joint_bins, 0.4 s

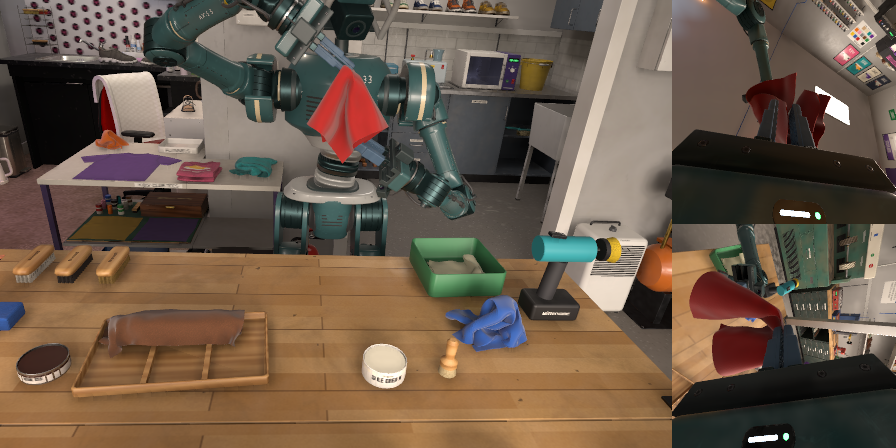R joints 118 35 -87 83 143 -66 52, 470 -9 507, 1 81 -58, 0 58 81, 2. L joints 22 23 -24 109 141 -44 -61, 432 26 359, 10 -85 52, 95 -7 -30, 17. Torso joints 496. Base. Camera 1352 -60 604, -90 5 -43, 3 100 6

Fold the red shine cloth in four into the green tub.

128 128 128 128 128 128 128 0 130 127 127 128 126 130 130 24 128 128 128 128
